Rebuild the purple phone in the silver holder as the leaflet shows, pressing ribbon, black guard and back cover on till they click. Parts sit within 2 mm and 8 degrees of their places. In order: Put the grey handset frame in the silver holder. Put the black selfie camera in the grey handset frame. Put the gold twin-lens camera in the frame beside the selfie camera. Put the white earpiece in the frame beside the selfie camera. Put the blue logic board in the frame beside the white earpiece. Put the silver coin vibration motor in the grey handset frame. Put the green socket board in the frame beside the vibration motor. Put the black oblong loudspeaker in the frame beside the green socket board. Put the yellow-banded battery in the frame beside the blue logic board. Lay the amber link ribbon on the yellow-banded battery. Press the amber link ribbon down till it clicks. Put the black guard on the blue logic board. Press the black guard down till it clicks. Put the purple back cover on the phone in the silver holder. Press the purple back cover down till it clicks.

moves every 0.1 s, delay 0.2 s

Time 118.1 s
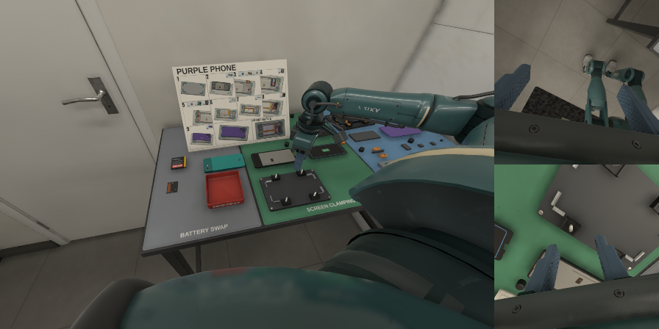C545 R540604357500600500448500414046e603544318 L389555255500600500585500553110e375529189 E468545

R434500498501513500500
R434500498500513501500
R434500498500513501500
R434500498501512500500
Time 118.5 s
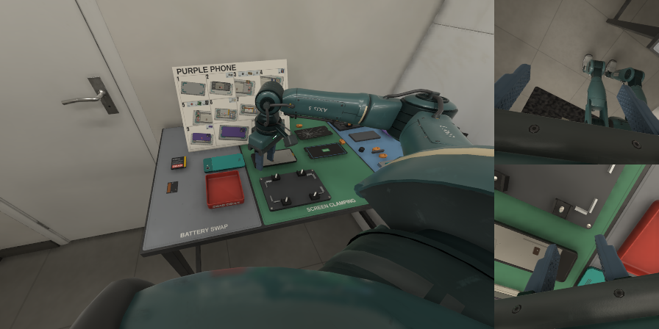C545 R512604356501600500434500425046e583550333 L389555255500600500585500553110e375529189 E468545

R433500498501512500500
R433500498501513501500
R433500498501513501500
R433500499501512500500
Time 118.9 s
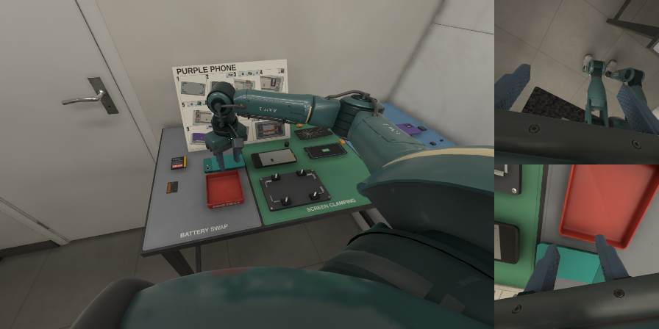C545 R484604355501600500421500439046e557553340 L389555255500600500585500553110e375529189 E468545

R434500498500512500500
R440502499501512501500
R448507499501512501500
R463516500501512501500
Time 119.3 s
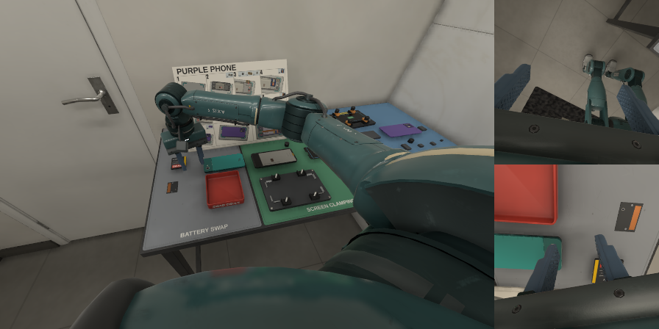C545 R455604354501600499411500455046e528553338 L389555255500600500585500553110e375529189 E468545

R477523501501512501500
R488523501500510501500
R494516500500507501500
R498508501
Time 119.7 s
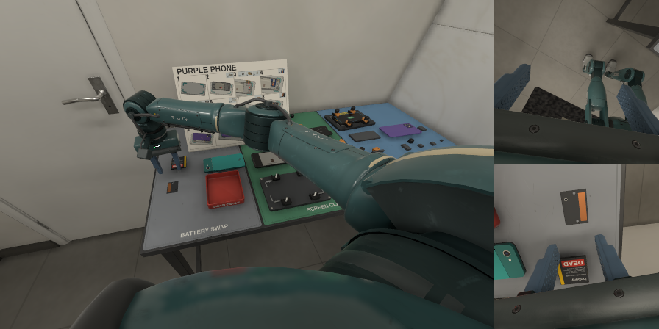C545 R438610354501600500404500472046e510554331 L389555255500600500585500553110e375529189 E468545

hold
hold
hold
R504505499499502500465
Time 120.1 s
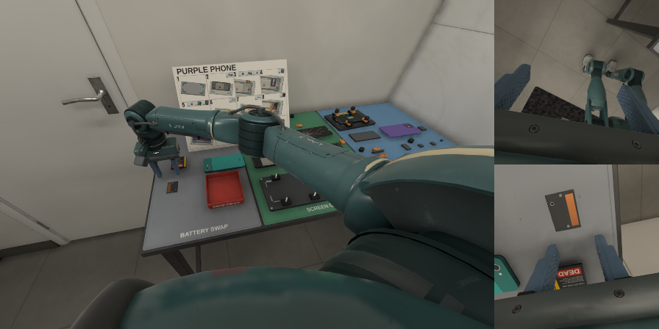C545 R437615354500600500403500478046e508556329 L389555255500600500585500553110e375529189 E468545

R507510498
R506511499
R503508500500501500500
R500506500
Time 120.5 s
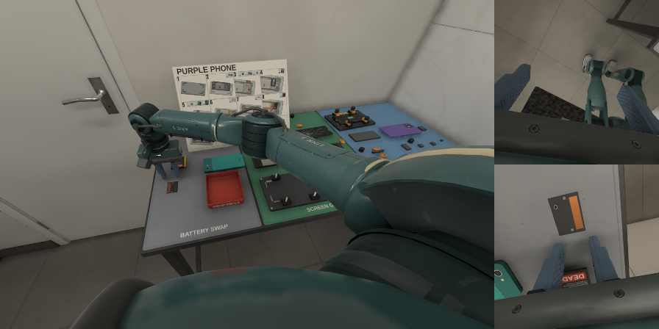C545 R439617353500600499402500480027e509557330 L389555255500600500585500553110e375529189 E468545

R500506499
R501504493500499501500
R502501487
R503501481500499500500
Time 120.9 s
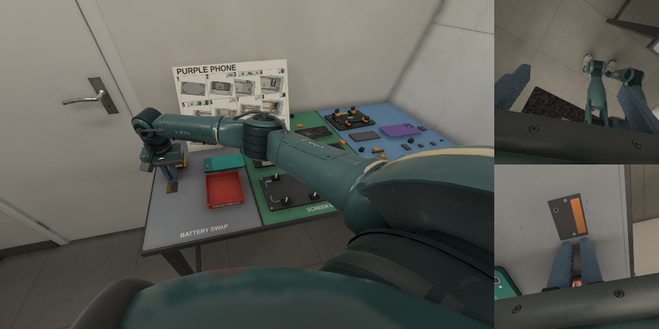C545 R439620353500600499402499480011e510559329 L389555255500600500585500553110e375529189 E468545

R504501478
R505501477
R506501476499499500500
R506501476
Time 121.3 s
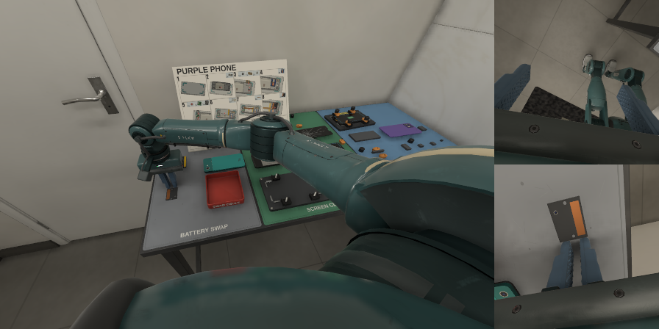C545 R441620344499600500402499479011e515561332 L389555255500600500585500553110e375529189 E468545

R506501477
R505501476
R505501475
R505501477
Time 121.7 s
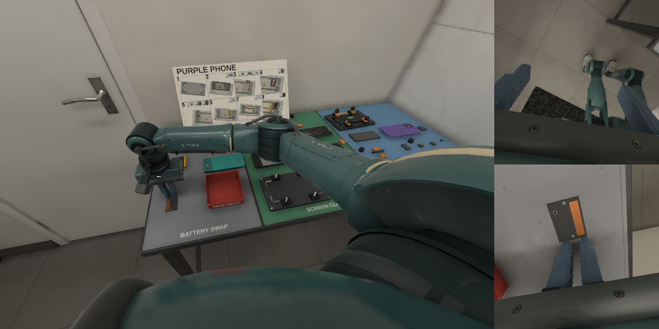C545 R443620335499600499402499478011e518562332 L389555255500600500585500553110e375529189 E468545

R505501478
R505501476
R505501476
R505501477
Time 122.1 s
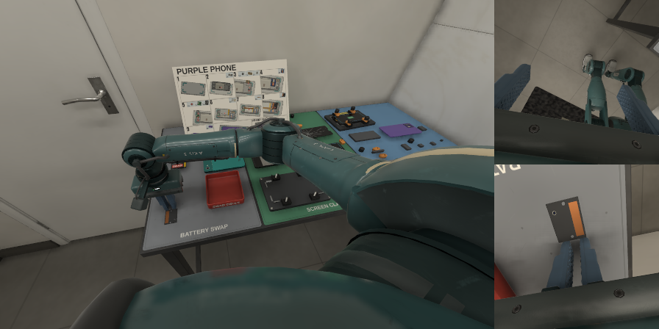C545 R445620325499600499402499478011e520564333 L389555255500600500585500553110e375529189 E468545

R505501478
R504501481
R503501486
R502501492
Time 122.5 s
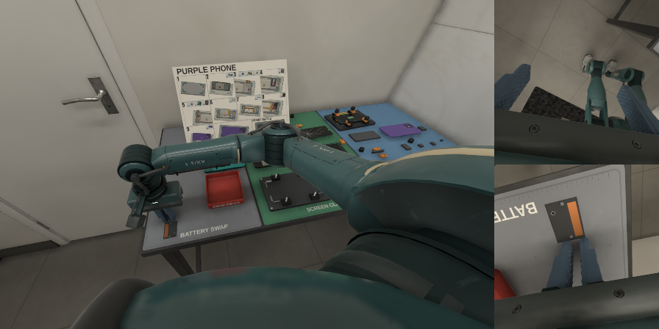C545 R447620315499600499402499478011e521566332 L389555255500600500585500553110e375529189 E468545

hold
R500501499
hold
R500501498
R501501494
R502501490
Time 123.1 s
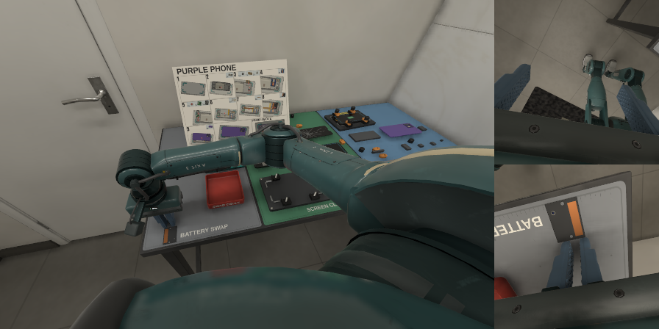C545 R447620312499600499402499478011e521566332 L389555255500600500585500553110e375529189 E468545

R502501488
R502501489
R501501492
hold
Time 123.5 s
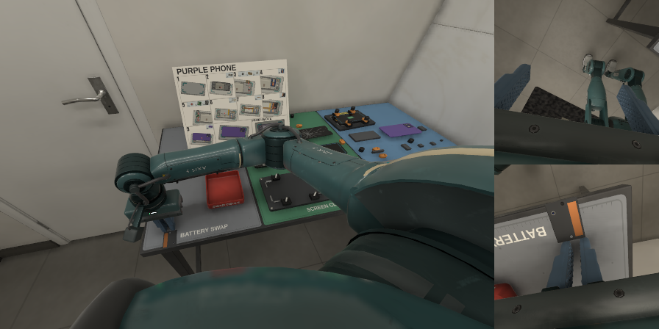C545 R448620309499600499402499478011e520567332 L389555255500600500585500553110e375529189 E468545

hold
hold
R500491500
R500481500500500500536
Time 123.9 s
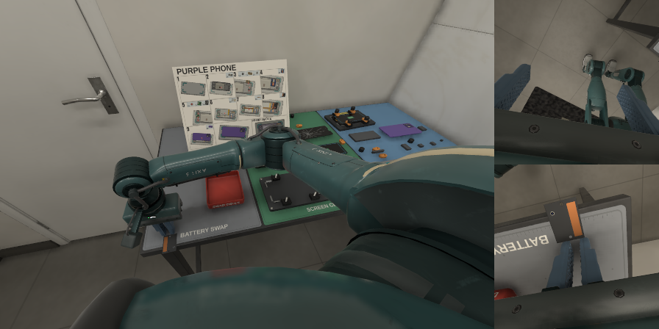C545 R449620307499600499402499478011e520567331 L389555255500600500585500553110e375529189 E468545

R500468498
R501464493
R504478480
R507498469
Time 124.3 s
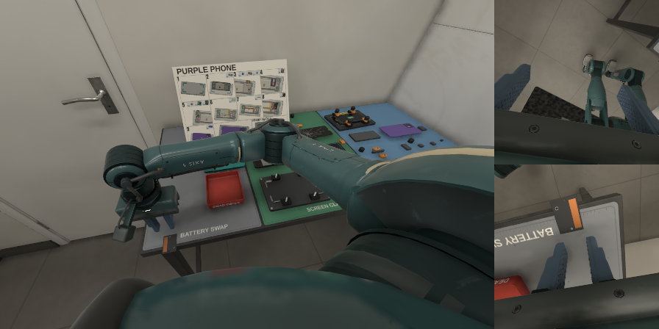C545 R449610306499600499402499478030e520564332 L389555255500600500585500553110e375529189 E468545

R506515473
R503523484
R501522492
R501516496501500499500
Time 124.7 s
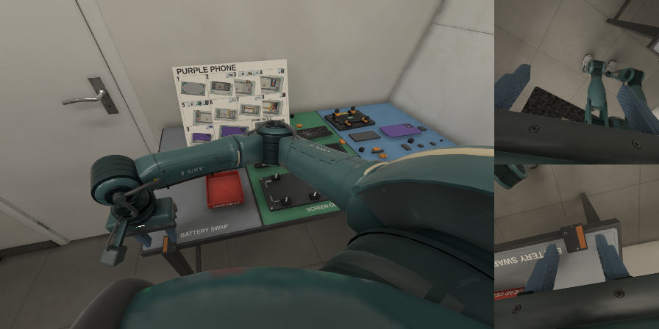C544 R451610296499600499402499478047e517564331 L389555255500600500585500553110e375529189 E468545

R501508499
R500502499500500500500
R500500500
hold
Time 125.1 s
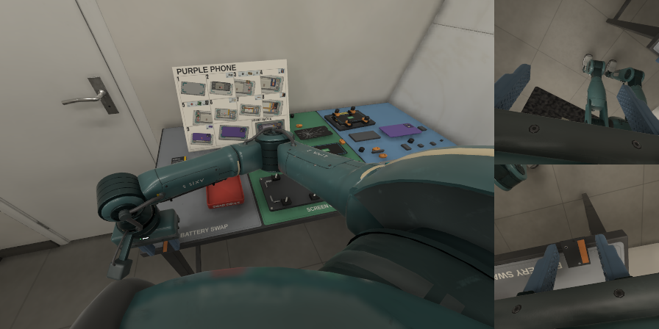C545 R451616294500600500402500478047e517568330 L389555255500600500585500553110e375529189 E468545

hold
R502502502
R504505503
R504509502
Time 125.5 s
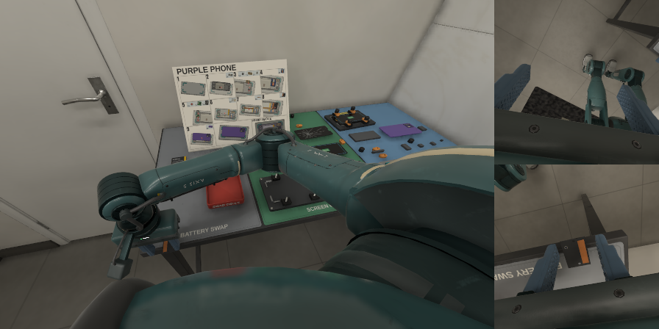C545 R451616294500600500402500478047e517568330 L389555255500600500585500553110e375529189 E468545

R502510501
R500507500
hold
hold
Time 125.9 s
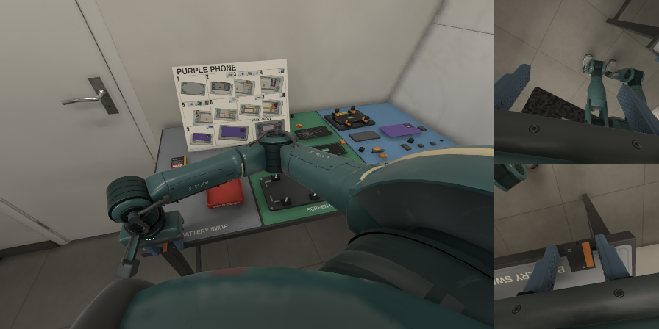C545 R453619295500600500402500478047e519569330 L389555255500600500585500553110e375529189 E468545

hold
R500500500500500500482
hold
hold
hold
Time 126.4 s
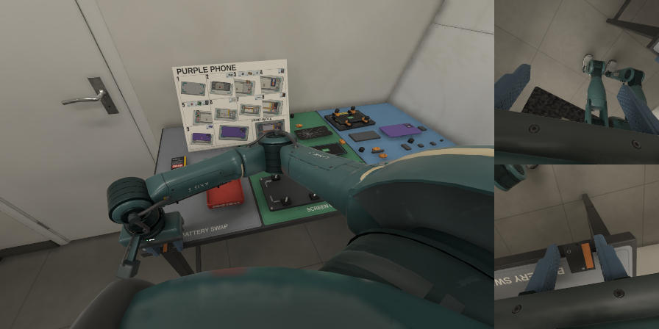C545 R453620295500600500402500478040e519569330 L389555255500600500585500553110e375529189 E468545

hold
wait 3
R500500500500500500510
R500500500500500500509
hold
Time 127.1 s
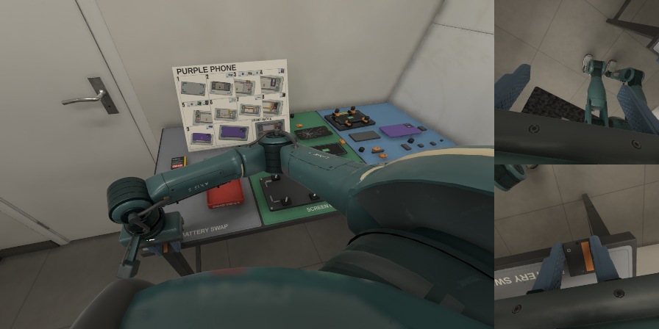C545 R452620295500600500402500478033e519569330 L389555255500600500585500553110e375529189 E468545

hold
R500501500
hold
R500502500
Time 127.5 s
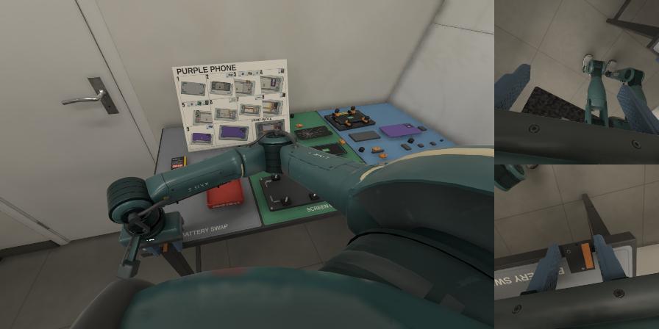C545 R452620295500600500402500478042e519569330 L389555255500600500585500553110e375529189 E468545

hold
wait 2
R500501500500500500487
hold
hold
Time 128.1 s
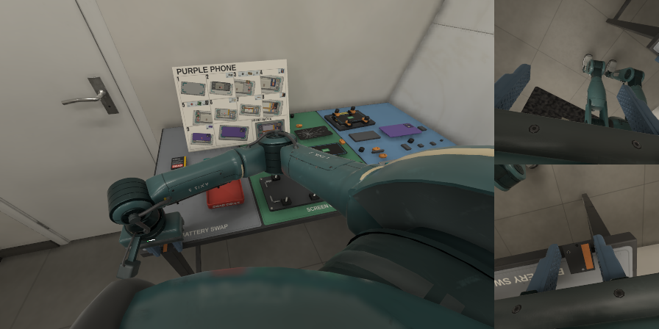C545 R452620295500600500402500478042e519570330 L389555255500600500585500553110e375529189 E468545

hold
hold
hold
R500491500500499500500
R501479501500498500500
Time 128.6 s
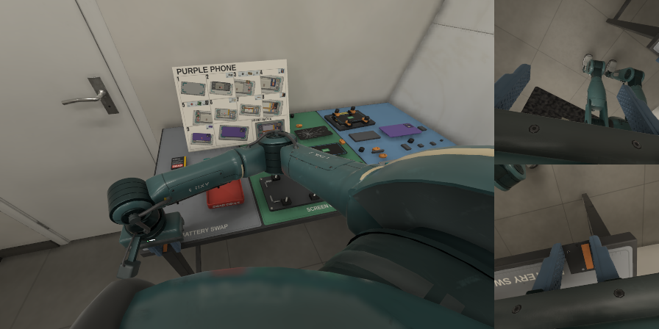C545 R452620295500600500402500478033e519570330 L389555255500600500585500553110e375529189 E468545

R505467503500496500500
R513463505500495500500
R532471512500495500500
R550484519500495499500
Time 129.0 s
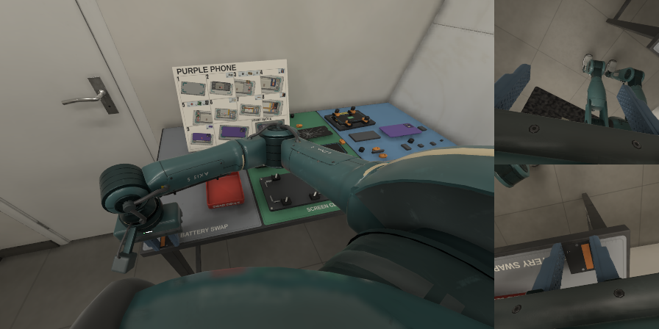C545 R455608296499600500404499473033e520564333 L389555255500600500585500553110e375529189 E468545

R560494523499495499500
R562499523499495499500
R563500523500495499500
R562500523500495499500
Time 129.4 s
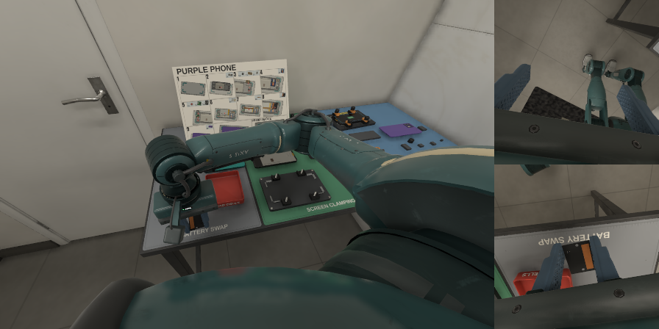C545 R475604304499600500406499467033e537562338 L389555255500600500585500553110e375529189 E468545

R562500524500495499500e577481490
R562500523499495499500e577478481
R562499523499495500500
R561499523500495500500
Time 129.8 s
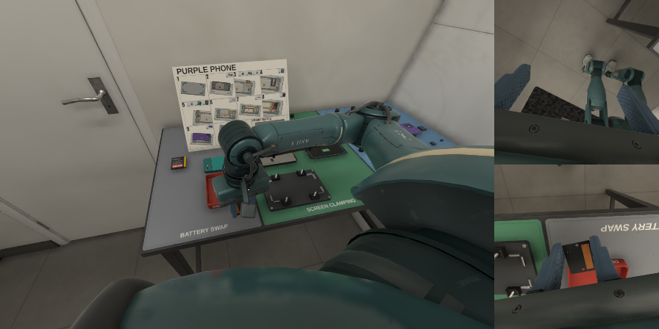C545 R501603314500600500408500460033e569557337 L389555255500600500585500553110e375529189 E468545

R559499523500495500500
R556499522500495499500
R549499518500495499500
R541500515500495500500
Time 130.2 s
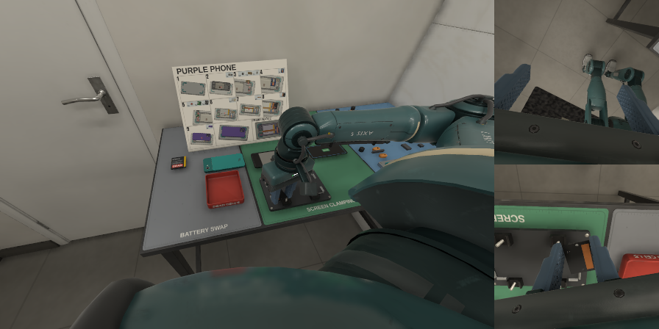C545 R527603324499600499412499453033e599546322 L389555255500600500585500553110e375529189 E468545

R532500513500496500500
R523500509
R512500505500499499500
hold
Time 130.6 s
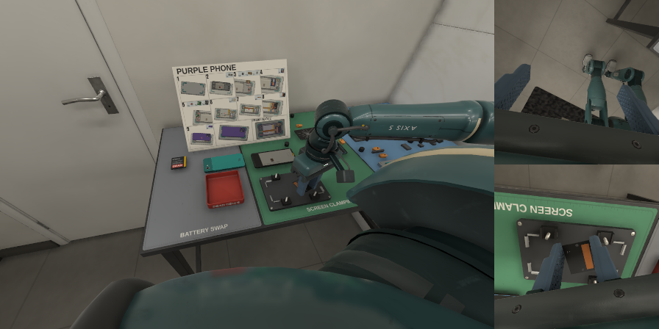C545 R544603330500600500415500448033e614536305 L389555255500600500585500553110e375529189 E468545

hold
hold
hold
hold
B500498499
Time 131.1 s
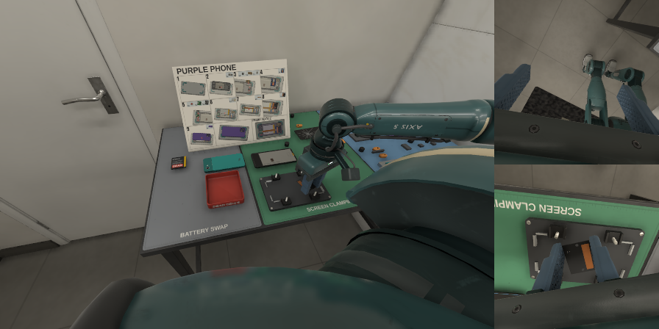C545 R545603331500600500415500447033e614536304 L389555255500600500585500553110e375529189 E468545

B501495497
B501491495
B502487493
B502483491
B503480489
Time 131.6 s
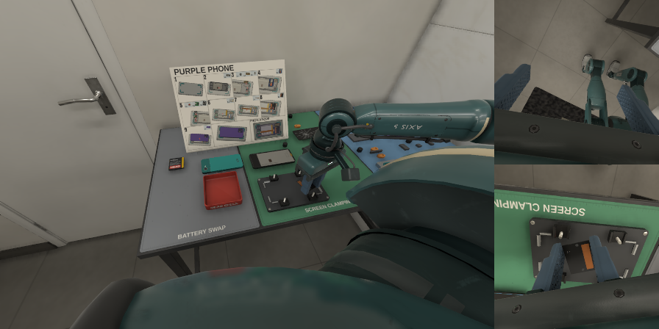C544 R545603331500600500415500447033e614536304 L389555255500600500585500553110e375529189 E468545

B503477487
B504474486
B504471484
B504468483
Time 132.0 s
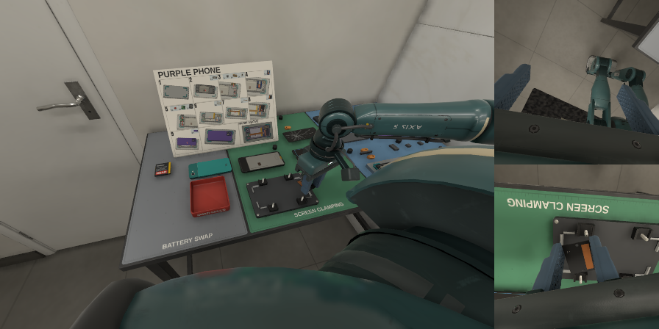C545 R545603331500600500415500447033e614536304 L389555255500600500585500553110e375529189 E468545

B505466482
B505465481
R500500500 B505463480
B505462479
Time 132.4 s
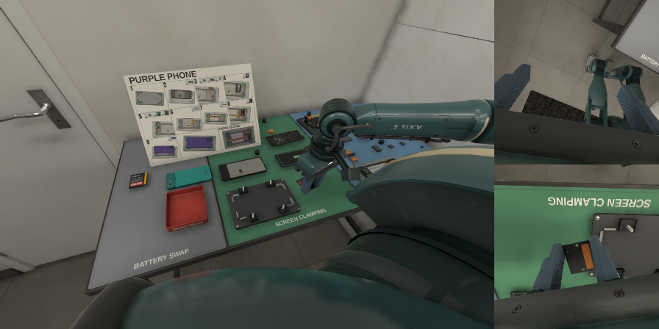C545 R545603331500600500415500447033e616536305 L389555255500600500585500553110e376529191 E468545

B505461478
B505461478
B505460478
B505461479
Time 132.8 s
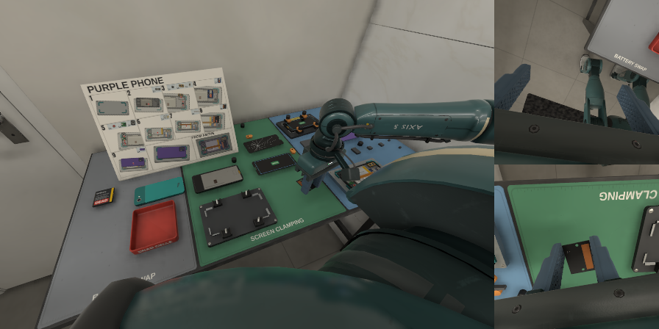C545 R545603331500600500415500447033e614536304 L389555255500600500585500553110e375529189 E468545

B505462479
B505463480
B505463480
B505465481
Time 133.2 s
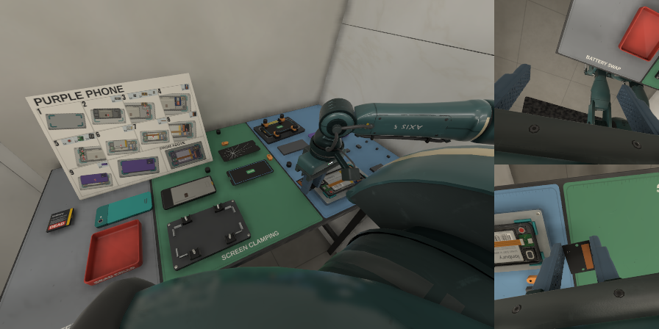C545 R545603331500600500415500447033e614536304 L389555255500600500585500553110e375529189 E468545

B504467482
B504470484
B504473485
B503476486
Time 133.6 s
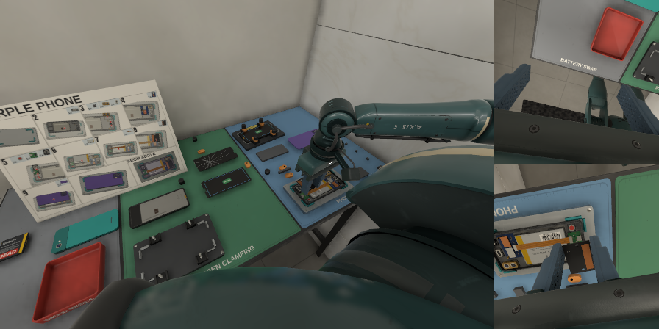C545 R545603331500600500415500447033e616536304 L389555255500600500585500553110e376529190 E468545

B503479488
B503482491
B502486493
B501489494
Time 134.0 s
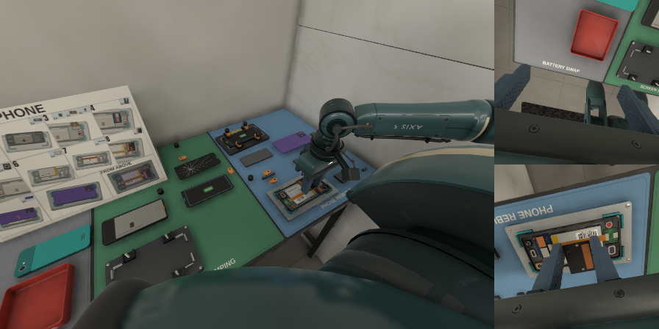C545 R545603331500600500415500447033e614536304 L389554255500600500585500553110e375529189 E468545

B501493496
hold
hold
hold
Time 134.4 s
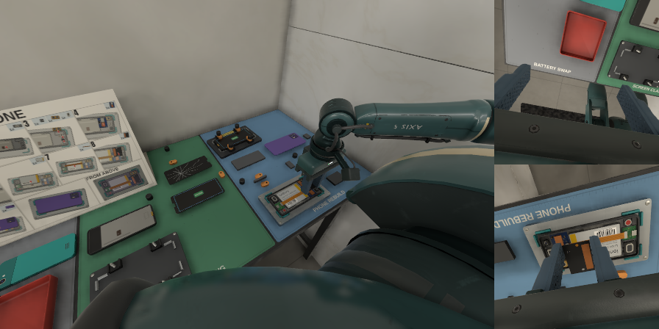C545 R545603331500600500415500447033e614536304 L389554255500600500585500553110e374529189 E468545

hold
hold
hold
hold
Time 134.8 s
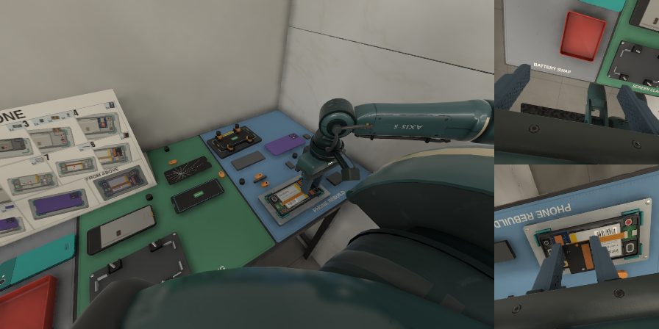C545 R545603331500600500415500447033e614536304 L389555255500600500585500553110e375529189 E468545

R506507504
R512514509
R516519511
R517520512
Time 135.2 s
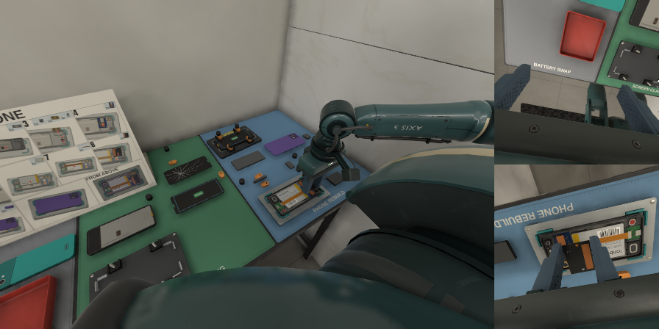C545 R547605333500600499415500447033e615535303 L389555255500600500585500553110e375529189 E468545

R514517510
R510512507
R505506503
hold
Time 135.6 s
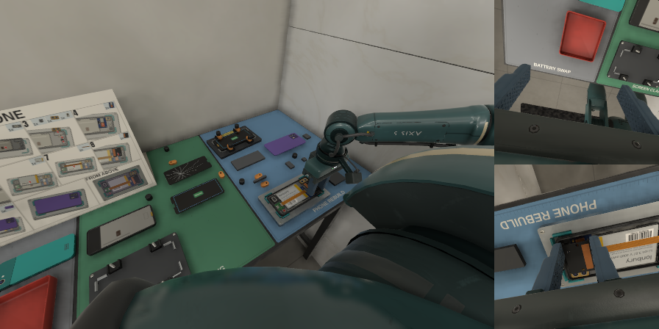C545 R553612337500600500415500447033e615535302 L389555255500600500585500553110e375529189 E468545

R500500500
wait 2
R499501500
R499502501
R499503501
R499503500
